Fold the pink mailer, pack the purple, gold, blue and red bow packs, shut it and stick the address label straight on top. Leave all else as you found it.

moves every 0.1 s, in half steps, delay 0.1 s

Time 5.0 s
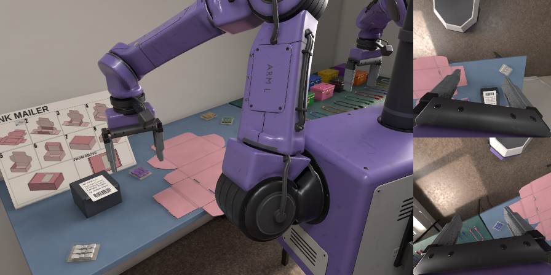C527 R629590512500600500408500461094e611515432 L461594405500600500408500461094e530506371

hold
R500494500 L500494500
R500480500e500482500 L500480500e500482500
R500462500e500464500 L500462500e500464500
R500444500e502448499 L500446500e502448499
R502436499e502444499 L499438498e501444497
R502438499e502444499 L500438500e501444497
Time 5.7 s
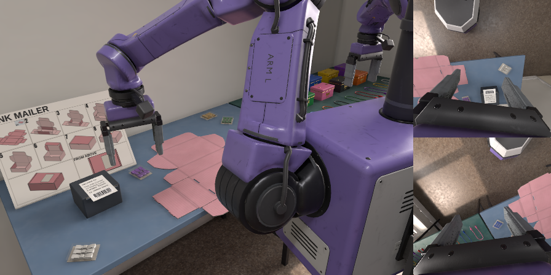C527 R629584512500600500408500461094e612508432 L461588406500600500408500461094e530499371

R500446500e500446500 L500446500e500446500
R500462500e497452504 L500462500e497450504
L500480500
hold
hold
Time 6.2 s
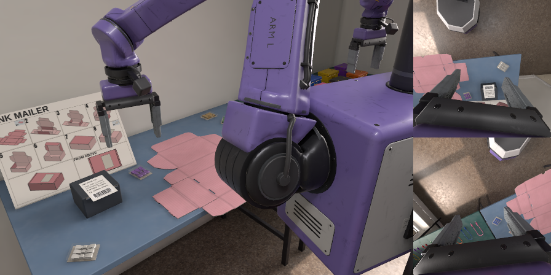C527 R629575512500600500408500461094e611500432 L461579405500600500408500461094e530491371

hold
hold
B500500498
B500500491
B500500480
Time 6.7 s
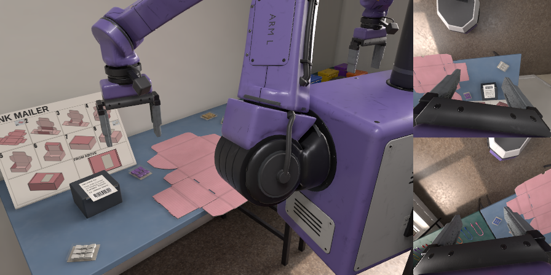C527 R631575511500600500408500462094e612500432 L461579406500600500408500462094e530491371

B500500467
R504500500 L504498503 B500500455
B500500444
B500500436
R504500498 L503500501 B500500430
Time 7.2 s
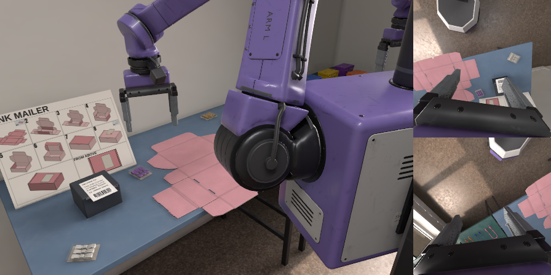C527 R657575501500600500402500478094e625500426 L472579427500600500402500478094e534491380

B500500425
B500500421
B500500420
B500500421
B500500424
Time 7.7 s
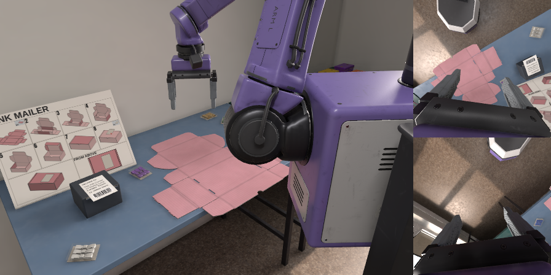C527 R696575473500600500400500507094e644500411 L498579455500600500400500507094e543491393

B500500429
B500500436
B500500445
B500500455
R498500501 L497500499 B500500466
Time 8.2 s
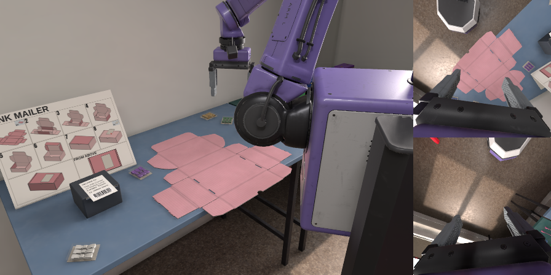C527 R720575445500600500404500529094e655500396 L522579471500600500404500528094e553491400

R496500502 B500500478
B501500490
R496498505 L496500500 B507500498
B519500501
B534500501
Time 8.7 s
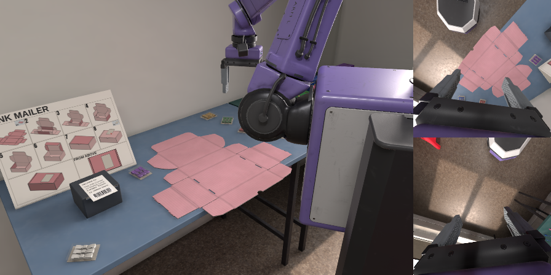C527 R723574442500600501405500532094e657500396 L527578475500600500405500532094e556491404

L503504510 B547500501
B556500501
R504506507 B561500501
B561500500
B556500500
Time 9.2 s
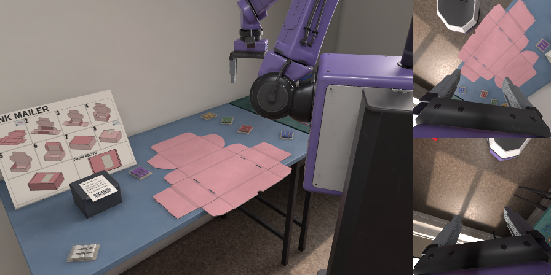C527 R733575471500600500405500532094e667500423 L537579504500600500405500532094e565491431

B547500500
B535500500
B520500500
B507500502
B500500508
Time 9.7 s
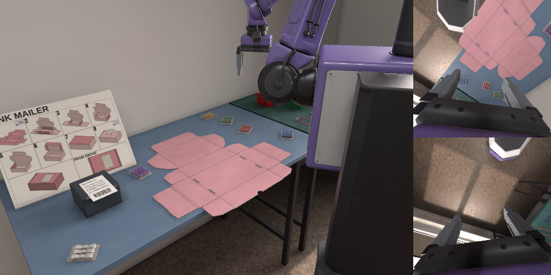C527 R738576487500600500405500532094e672500438 L542579519500600499405500532094e570491446

B499500517
B499500528
R498502508 L498502505 B500500538
B500500546
L497500499 B500500554
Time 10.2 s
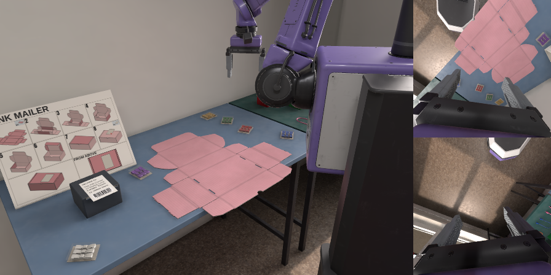C527 R728575501500600500402500522094e667500446 L529579511500600500402500522094e565491443

B500500561
L497500495 B500500568
R498498501 B500500573
B500500578
B500500581
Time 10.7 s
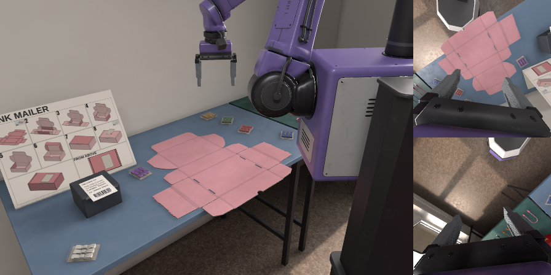C527 R698575530500600500400500497094e653500462 L503579490500600500400500496094e555491433

B500500583
R499498498 L498498496 B500500584
B500500584
B500500582
B500500579
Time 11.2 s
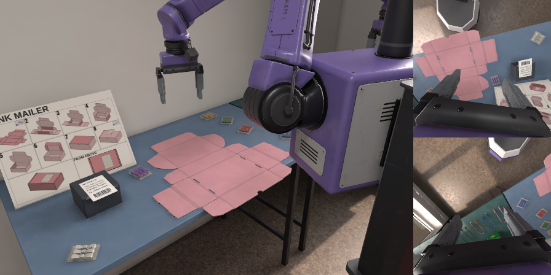C527 R653575554500600500406500467094e631500476 L479579457500600500406500467094e546490419

B500500575
B500500570
B500500564
R502500499 L501500502 B500500558
B500500550
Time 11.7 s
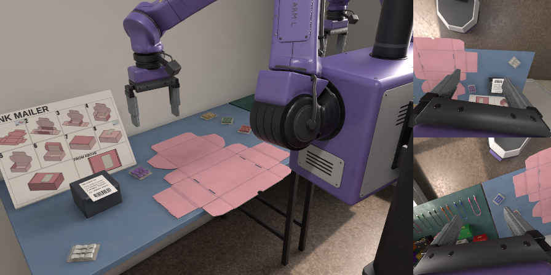C527 R613575563500600500417500444094e611500481 L468579426500600500417500444094e543490405

B500500541
R503500501 B500500532
R504500500 L503498501 B500500522
B500500512
R504500500 L502498504
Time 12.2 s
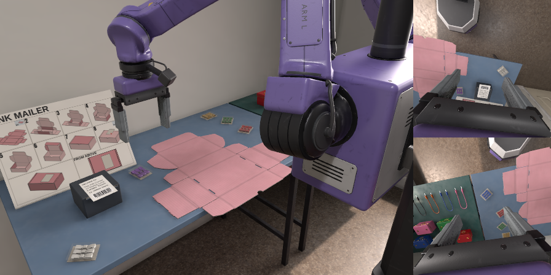C527 R596575564500600500423500436094e602500482 L466579412500600500423500436094e542490399

L502500504
hold
hold
R500500500
hold
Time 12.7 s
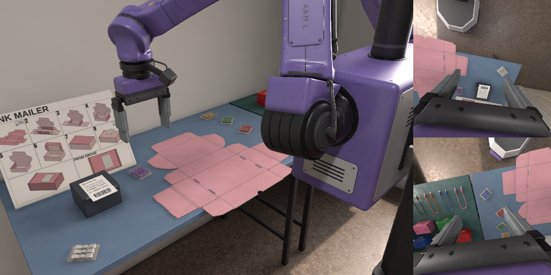C527 R596575564500600500423500436094e602500482 L466579413500600500423500436094e542491400

hold
R483516493502502499460 L485518515502502492460
R460536485502504499460 L467538531507506480460
R430562472503506496462 L444568557512512467465
R406582464504510495500e457518483 L433590577515514456500
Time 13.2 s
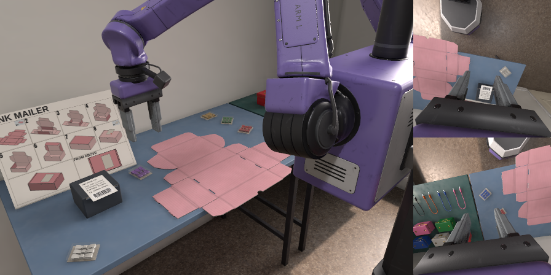C527 R591580562500600501422501437052e599501481 L463583417509600503422509438044e530491400

R394596459508510493500e467516488 L446602597513514457500
R392602460508510493500e474518498 L472600613511510465500
R397602460508508493500e479522511 L517588625501502490500
R400602463507506496500e474532519 L550578630493494517500
R399604464504502498500e471540527 L560578632488488536500e572532595
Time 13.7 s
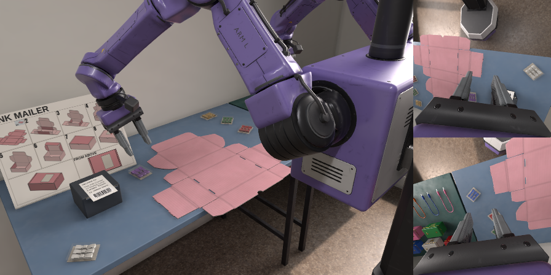C527 R569601553506600506418509443044e592506481 L458603440528596506422526443044e508504410

R398606466501498502500e463552529 L551586632484486543500e563538584
R395610466497496506500e458562532 L529598630488486541500e526552570
R392612465493494508500e457572534 L511606630491488534500e494568560
R393616467487492514500e465582544 L502612631499492523500e472586558
R400620470484490517500 L502614631507496512500
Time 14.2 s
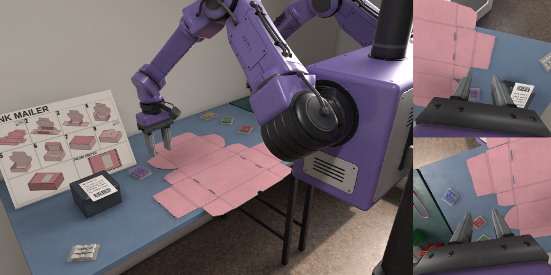C527 R547624546503600503420504441044e584520488 L464624467502600498424500435044e513516426

R417626477484488520500 L512620619514500497500
R437630484485490519500 L518626601517504486500
R461624491 L515624567516504487500
R481610494495496507500 L509616534
R495582498 L503588510
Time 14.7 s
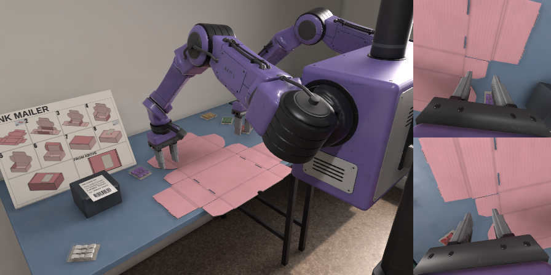C527 R534650542493600493423490436044e580540498 L466649485508600506424510436044e503540433

R503554501 L503560501
R504528503 L503530501
L501514502
hold
R500500500
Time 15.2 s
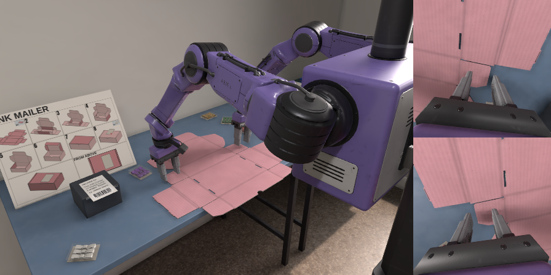C527 R534657543492599493424490436044e580546500 L467657486508599507424510436044e502546434

hold
hold
R503510496 L505510497
R503520494 L507520496
R503524494 L507524496
R500518496 L504518500
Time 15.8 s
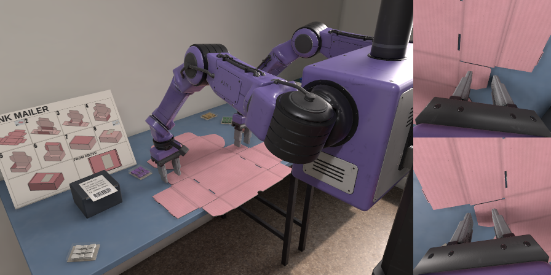C527 R535660542492599493424490436044e580548500 L467660485508599507424510436044e502547434

R499514498 L503512501
R499510498 L500510500
L500506500
L500504500
hold
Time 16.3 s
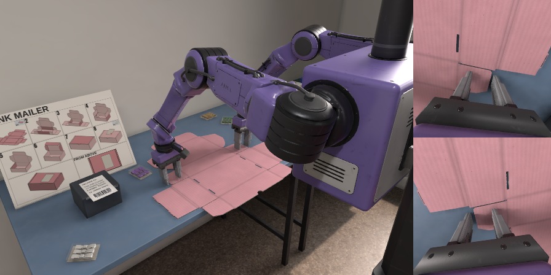C527 R534661542492599494424490436044e579549500 L468661485507599507424510436044e502549434

hold
R494506494 L503504501
R489504488 L506502503
R483504484 L511502508
R482504483 L515502510
R484498488500500500500 L512496509500500500500
R488492491502500499500 L509490509498500501500
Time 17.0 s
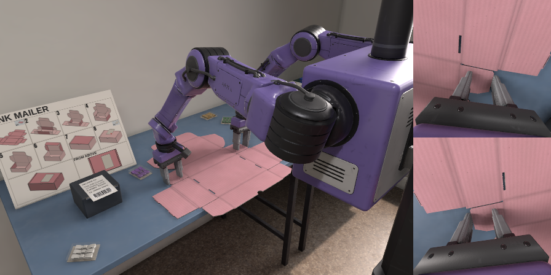C527 R533661540493600494424491436045e578549498 L469661486507600506424509436045e503549435

R488482491503500496500 L510480510496500505500
R489474488504500495500 L512474509494500506500
R486470487505500493500 L516470512495500507500
R485470485507500492500 L518470513493500508500
R482472483507500492500 L520472516493500508500
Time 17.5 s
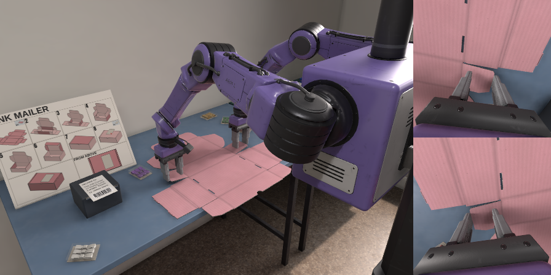C527 R532657539498600498423497436044e575546494 L470657487502600502423503436044e508545437

R486470491509500491500e488482477 L510470510491500509500e524484507
R487474489508500489500e490488481 L513474511491500509500e518488504
R491476491e498488492 L508476507e507486501
R512482509491500509500e533476537 L487482489508500489500e459476474
R536490528473500530500 L465490469524500469500e402474441
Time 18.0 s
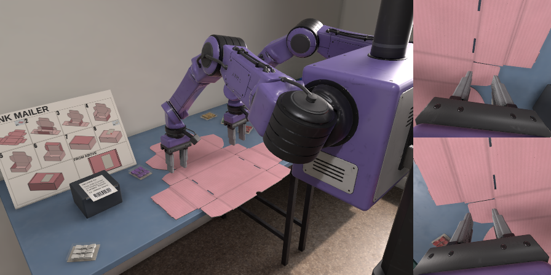C527 R529651537504600503424505436044e574543491 L473651489496600497423495436044e510542437

R548512538459500550500 L454510461540500451500
R541530535452500558500 L460532467548500442500
R526540522456500553500 L474542478545500449500
R512536514466500543500 L483538489537498459500
R504524507478500528500 L494524497524498473500
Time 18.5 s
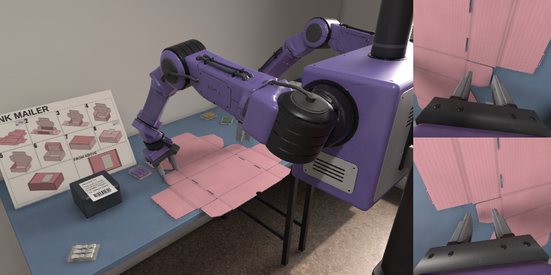C527 R536655543472593476429463440044e597549514 L466655483528593523429537440044e484548420

hold
L499502498504500495500
R502500499
hold
L500500500
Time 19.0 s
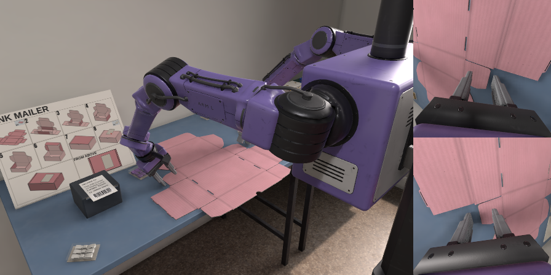C527 R536658543464588469433453443044e600553516 L465658483536588530432547443044e482552417

R495502496511500487500 L501500502489500513500
R488502491530500463500 L501502502471500534500
R480504484543500449516 L506504506458500552516
R476508481546500446500 L511508512455500556500
R471512479537502459534 L520510521465500544535
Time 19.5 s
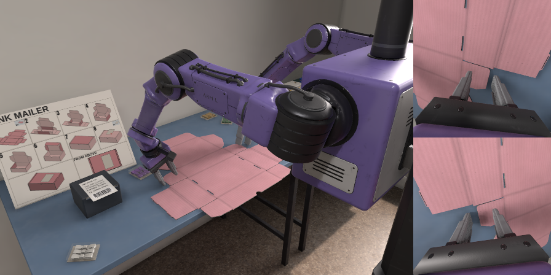C527 R534658541482597484426476437060e586547505 L466658483519597515426524437060e494546428

R463512474523500476500 L532512530480500527500
R468512474 L533512528
R478514480 L524514519
R487512489 L512512509
R490510490 L511508508
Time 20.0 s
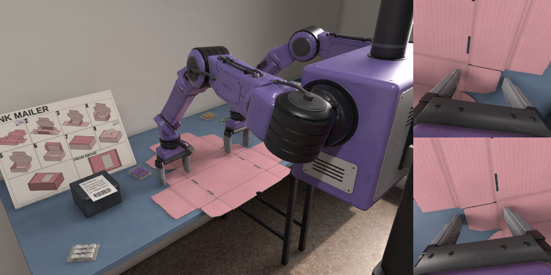C527 R528661537496600497424495436094e577550497 L471661488503600503424505436094e503549435

R488504491 L512504509
R484504488 L513502511
R487504489 L509502509
L506502506
R491502491
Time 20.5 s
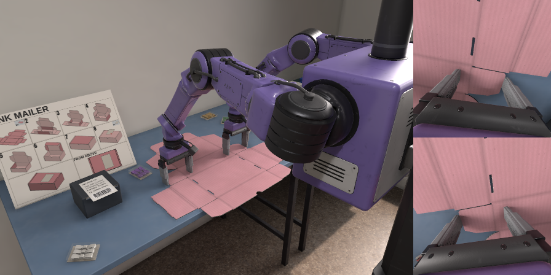C527 R527661536498600498424497436094e576551495 L472661489503600503424504436094e505550436

hold
hold
R489498492 L508496507
R488494491 L509492509
R487488489498500501500 L512486509500500500500
R487482489502500499500 L513482511496500502500
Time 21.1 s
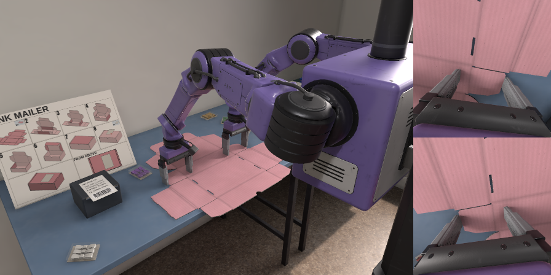C527 R527661536498600498424497436094e575550495 L472661489502600502424503436094e505549436

R486476487506500494500 L516478512494500506500
R483474486507500492500 L517474514493500508500
R480474484509500491500 L520474516494500510500
R476474481509500491500e485492476 L523474517492500511500e528488510
R475476479509500491500e488496477 L525478521492500511500e526492511
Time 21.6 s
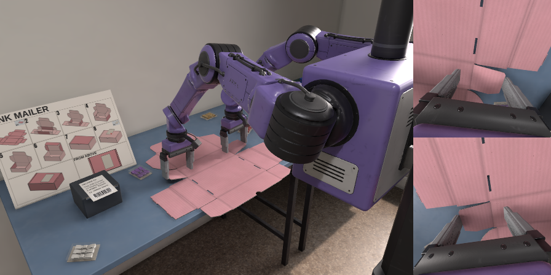C527 R526656535506600505423508436094e572548489 L473655490494600495424492435094e512546439

R479480482505500493500e494494489 L521480518494502506500e511494503
R506482503487500514500e533468541 L495482496512500484500e452468474
R537482530466500539500e583448596 L463482470531500461500e386452432
R559492550454500554500e623458631 L439492451544500447500e346462399
R561502554455498556472e637494633 L436502448548502445472
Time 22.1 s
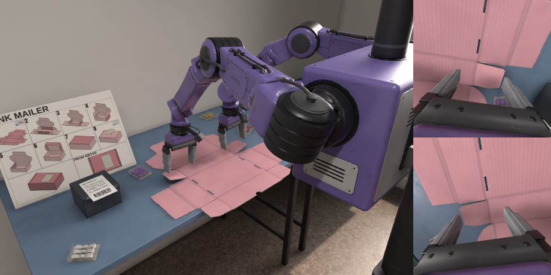C527 R528651536500600499423499436094e581541499 L472651489500600500424500435094e500541432

R547518536460500551500 L456518460543502449500
R528528523465500544468 L472530474538500457460
R514534513471500534500 L485534490529500466478
R507532508479500525500 L490532494521498475500
R505522504488500516500 L496522497512500484500
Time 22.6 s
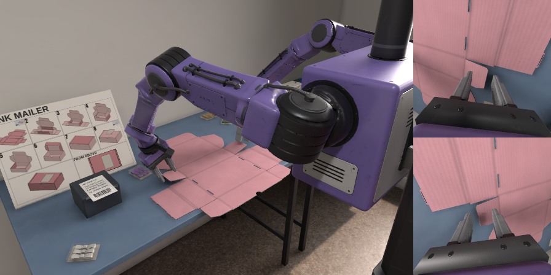C527 R535656542469591473430459441044e600551516 L464656483532591527430541442044e480551415

L498510496
hold
hold
hold
hold
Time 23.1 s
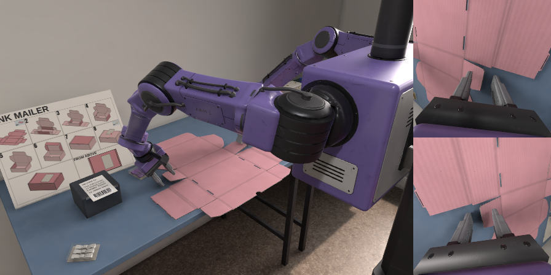C527 R535658542464588470432453443044e602554517 L464658482536588530432547443044e479553414

R487498489495502507500 L514498513506500494500
R474494478491502512500 L528494523510500490500
R464482467489500513500 L539482531511500487500
R460468465491500512500 L541468535509500488500
R455450463 L546450539
R450442459 L550442541
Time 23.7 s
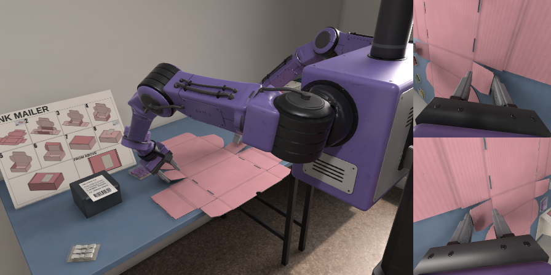C527 R529654538458584465436445446044e603553517 L470654488542584535436555446044e479552413

R445448452502500499500 L557450547498500501500
R440466448504500495500 L561466549496500505500
R437494446507500492500 L564494552493500508500
R436520448507500492500 L562518553493500508500
R448540458 L553540544
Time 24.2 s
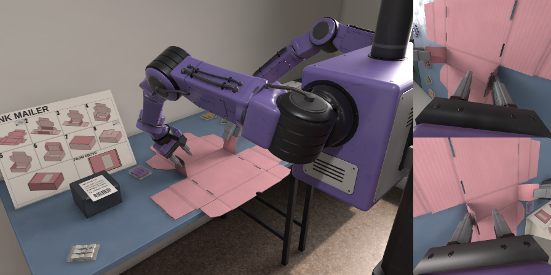C527 R517647527460585467434448445044e594547512 L482647498540585533434552445044e486546421

R462550468 L540550533
R475542479 L525544521
R486532487500500500500 L516532512
R492520493 L508518507
R495512496 L505512504
